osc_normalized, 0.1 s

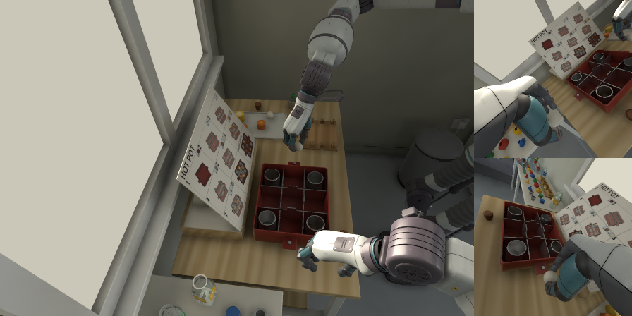R 638 35 129, -6 -7 -100, 62 78 -9, 12, tips 21 34 153, 23 79 155, 9 55 88. L 549 513 215, 0 0 -100, -97 25 0, 44, tips 21 -26 153, 30 -90 155, 6 -90 154. Base. Camera 654 819 928, 18 -64 -74, -98 -18 -9

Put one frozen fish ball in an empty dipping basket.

[-0.079, 0.124, 0.003, -0.018, 0.013, 0.001, 1.00, 0.000, 0.000, 0.000, 0.000, 0.000, 0.000, 0.000, 0.000, 0.000, 0.000, 0.000, 0.000, 0.000, 0.000, 0.000, 0.27, 0.000, 0.000, 0.000, 0.000, 0.000, 0.000, 0.000, 0.000, 0.000, 0.000, 0.000, 0.000]
